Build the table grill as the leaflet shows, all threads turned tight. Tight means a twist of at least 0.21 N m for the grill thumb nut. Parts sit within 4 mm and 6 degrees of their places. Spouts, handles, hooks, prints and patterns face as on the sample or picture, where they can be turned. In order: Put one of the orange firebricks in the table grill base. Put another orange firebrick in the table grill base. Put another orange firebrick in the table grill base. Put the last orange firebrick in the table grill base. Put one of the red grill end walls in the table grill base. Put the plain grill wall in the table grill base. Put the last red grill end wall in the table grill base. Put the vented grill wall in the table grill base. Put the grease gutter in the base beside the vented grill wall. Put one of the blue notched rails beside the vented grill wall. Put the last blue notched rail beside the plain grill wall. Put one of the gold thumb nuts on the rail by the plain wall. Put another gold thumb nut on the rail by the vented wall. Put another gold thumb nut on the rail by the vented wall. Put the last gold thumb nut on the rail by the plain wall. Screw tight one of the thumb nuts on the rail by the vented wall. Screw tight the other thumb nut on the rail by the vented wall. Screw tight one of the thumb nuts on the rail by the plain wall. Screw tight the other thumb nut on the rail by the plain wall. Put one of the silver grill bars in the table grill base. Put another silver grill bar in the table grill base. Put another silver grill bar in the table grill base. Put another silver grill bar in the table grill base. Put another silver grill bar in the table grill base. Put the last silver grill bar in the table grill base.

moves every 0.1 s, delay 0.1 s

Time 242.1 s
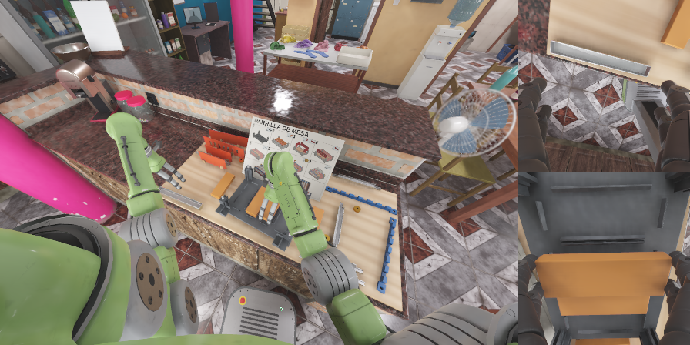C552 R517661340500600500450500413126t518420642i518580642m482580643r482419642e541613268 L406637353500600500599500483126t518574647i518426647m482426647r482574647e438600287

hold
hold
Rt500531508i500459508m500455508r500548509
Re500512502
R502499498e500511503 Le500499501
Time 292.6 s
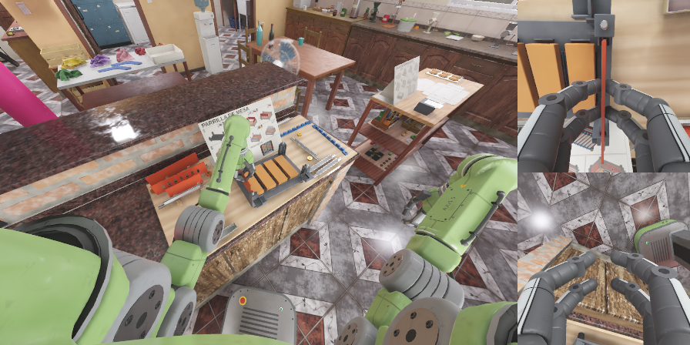C552 R632638314500600500451500413016t518484647i518516647m482516647r482484647e579600262 L484646365501600502413502450000t518506645i518493646m482493646r482506646e464605293

L499524498
L499522498
L500516499
L499510499501500500500
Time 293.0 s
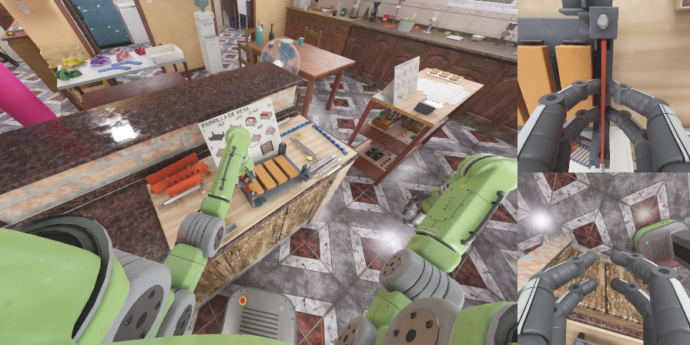C552 R632638314500600500451500413016t518484647i518516647m482516647r482484647e579600262 L484656365501600502413502450000t518506645i518493646m482493646r482506646e464611291

L499504499
hold
hold
L499498499
hold
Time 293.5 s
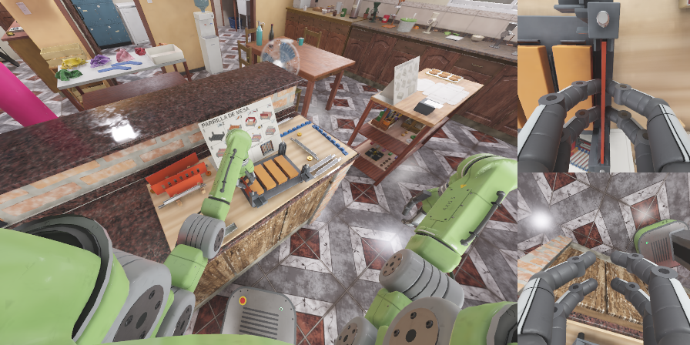C552 R632638314500600500451500413016t518484647i518516647m482516647r482484647e579600263 L484658365501600502413502450000t518506645i518493646m482493646r482506646e464612291

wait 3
L499500499t500483491i500527484m500527484r500474485
Lt500495498i500509497m500509497r500492497
Lt500501500i500499500m500499500r500501500
Lt500501500i500499500
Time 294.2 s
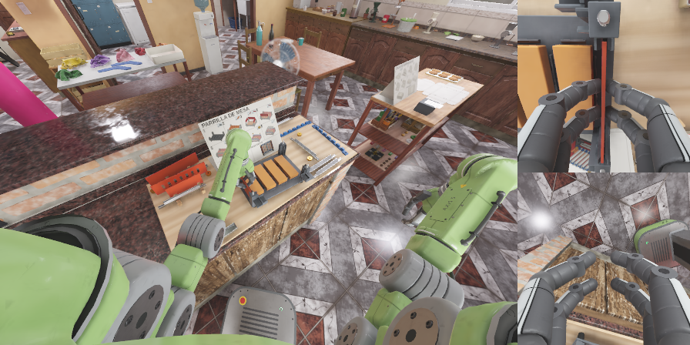C552 R632638314500600500451500413016t518484647i518516647m482516647r482484647e579600263 L484658366501600503413503450000t518507646i518492646m482492647r482508647e464612291

Lt500501499i500499499m500499499r500501499
Lt500502499i500498499m500498499r500502499
Lt500506500i500494500m500494500r500507500
Lt500507501i500493501m500493500r500507501
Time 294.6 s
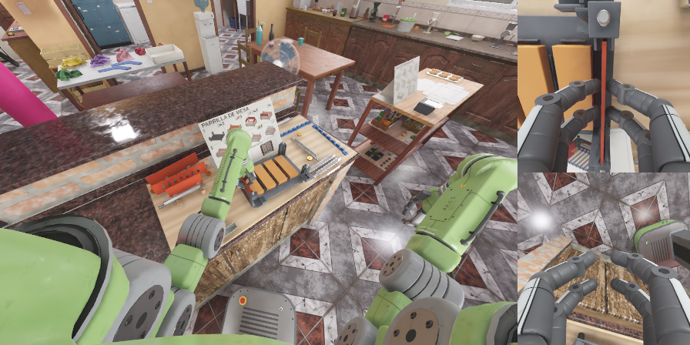C552 R632638314500600500451500413016t518484647i518516647m482516647r482484647e579600263 L484658365501600503413502450004t518510645i518490645m482490646r482510646e464612291

Lt500505501i500495501
Lm500498500
L499497499
L499492498
